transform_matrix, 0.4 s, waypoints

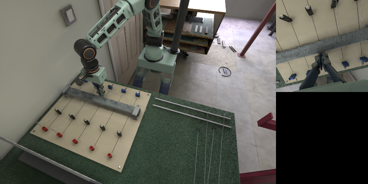R 520 -158 59, 0 0 -100, -1 -100 0, 0. Base. Camera 873 201 644, -58 -23 -78, -35 94 -2
matrix: 1.000 -0.005 0.003 0.520 -0.005 -1.000 -0.003 -0.158 0.003 0.003 -1.000 0.059; gripper: 0.000
base: 0.000 0.000 0.000

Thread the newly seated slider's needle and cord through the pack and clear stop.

matrix: 1.000 -0.005 0.003 0.517 -0.005 -1.000 -0.003 -0.159 0.003 0.003 -1.000 0.059; gripper: 0.015
